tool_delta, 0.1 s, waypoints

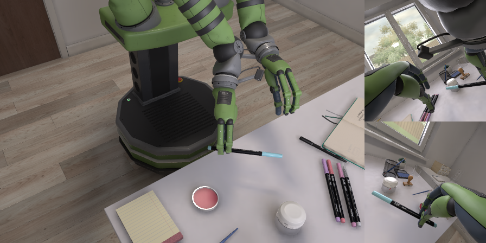R 113 624 528, 3 96 -28, -24 -26 -93, 7, tips 15 29 146, 22 51 143, 6 51 143. L 268 565 609, 20 75 -63, -23 66 71, 35, tips 15 -16 147, 23 -66 144, 6 -66 143. Camera 713, 0 71 71, 100 0 0

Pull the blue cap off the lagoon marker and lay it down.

R494499492492507462493t501517499i499493498m500496498 L519508509500500500501t500500500i500500500m500500500
